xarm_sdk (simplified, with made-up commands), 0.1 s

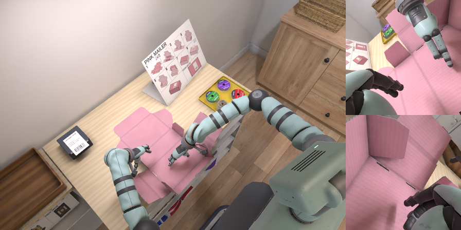R 482 2 35, 0 -1 -100, 36 93 -1, 68, tips 13 -10 103, 16 89 104, 4 52 97. L 584 134 102, -6 -1 -100, -17 99 0, 81, tips 13 11 103, 18 -89 104, 3 -89 105. Base. Camera 179 330 1131, 39 -38 -84, -72 -69 -2
right.set_servo_cartesian([481.6, 1.9, 35.3, -179.2, 0.2, 159.2])
right.set_gripper_position(718)
right.move_thumb(13.0, -10.2, 103.0)
right.move_index(16.2, 89.3, 104.0)
right.move_middle(3.7, 51.6, 96.6)
left.set_servo_cartesian([583.7, 133.8, 101.8, -180.0, -3.4, -170.4])
left.set_gripper_position(850)
left.move_thumb(12.7, 10.8, 103.1)
left.move_index(18.0, -89.3, 104.2)
left.move_middle(3.3, -89.3, 105.3)
base.move(0.0, 0.0, 0.0)

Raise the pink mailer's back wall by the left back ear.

right.set_servo_cartesian([481.7, 1.9, 35.2, -179.2, 0.2, 159.2])
right.set_gripper_position(850)
right.move_thumb(13.0, -9.8, 103.7)
right.move_index(17.6, 89.3, 104.0)
right.move_middle(3.5, 88.3, 105.4)
left.set_servo_cartesian([583.6, 133.7, 101.8, -180.0, -3.3, -170.4])
left.set_gripper_position(846)
left.move_thumb(13.2, 10.4, 103.1)
left.move_index(18.0, -89.3, 104.4)
left.move_middle(3.3, -89.6, 105.2)
